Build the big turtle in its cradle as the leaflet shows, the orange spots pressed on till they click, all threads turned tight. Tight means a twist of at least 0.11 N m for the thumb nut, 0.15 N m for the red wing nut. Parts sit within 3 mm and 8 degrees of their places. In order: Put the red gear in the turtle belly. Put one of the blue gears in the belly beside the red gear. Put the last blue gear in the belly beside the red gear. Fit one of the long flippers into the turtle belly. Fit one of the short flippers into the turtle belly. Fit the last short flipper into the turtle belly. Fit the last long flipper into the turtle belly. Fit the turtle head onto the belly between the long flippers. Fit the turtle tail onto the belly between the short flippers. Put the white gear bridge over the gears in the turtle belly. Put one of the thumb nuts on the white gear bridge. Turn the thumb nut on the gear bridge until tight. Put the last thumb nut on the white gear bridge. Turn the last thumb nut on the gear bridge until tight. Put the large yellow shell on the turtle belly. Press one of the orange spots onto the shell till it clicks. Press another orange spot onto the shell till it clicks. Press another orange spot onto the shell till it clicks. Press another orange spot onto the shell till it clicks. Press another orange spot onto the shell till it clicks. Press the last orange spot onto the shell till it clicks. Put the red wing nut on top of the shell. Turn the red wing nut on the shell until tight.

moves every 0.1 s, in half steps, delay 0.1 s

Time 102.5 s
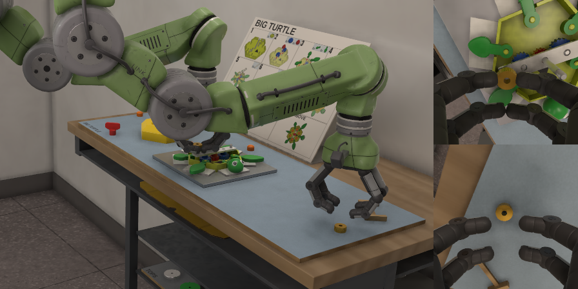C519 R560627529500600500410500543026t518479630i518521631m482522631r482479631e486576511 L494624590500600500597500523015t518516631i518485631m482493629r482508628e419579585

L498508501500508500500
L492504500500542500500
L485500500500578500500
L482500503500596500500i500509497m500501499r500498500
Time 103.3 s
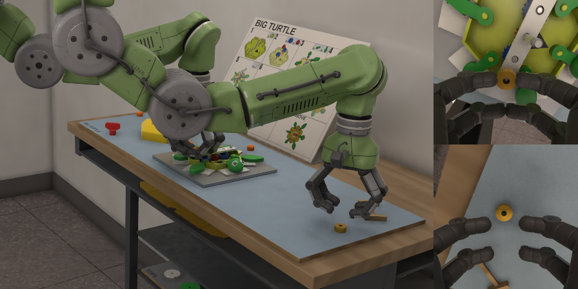C519 R560627529500600500410500543026t518479630i518521631m482522631r482479631e486576511 L491626591500600500580500439015t518516631i518485631m482493628r482507628e415578585

L490500514500600500500t500496498i500507496m500499500r500501500
L494500515500600500500
L496500515500600500500
L500500515500600500500i500507497
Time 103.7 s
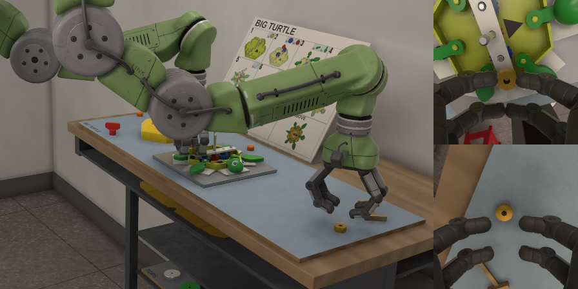C519 R560627529500600500410500543026t518479630i518521631m482522631r482479631e486576511 L489626594500600500517500401015t518516631i518485631m482492628r482508628e413575585

L503500513500592500500i500508496m500501499r500499499
L500500508500556500500t500494497m500502499
R498498499 L499500502500520500500i500509496r500498499
L498500499m500502499
